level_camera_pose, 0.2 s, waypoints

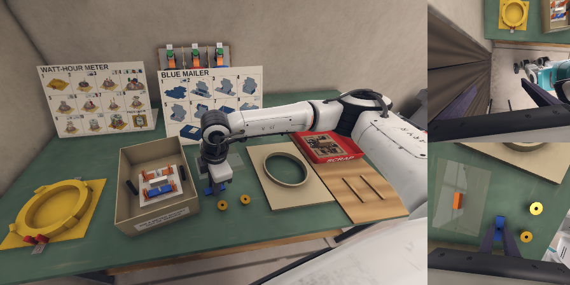R 3 476 274, 0 100 0, 35 0 -94, 21. L -499 76 -192, 0 100 0, 94 0 34, 128. Base. Head -20 44. Camera 489, 0 69 72, 100 0 0
R501619318500600500535500406021 L375519202500600500594500534128 B500500500 E500500

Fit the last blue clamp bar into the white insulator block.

R501617318500600500535500406000 B500500499 E502500
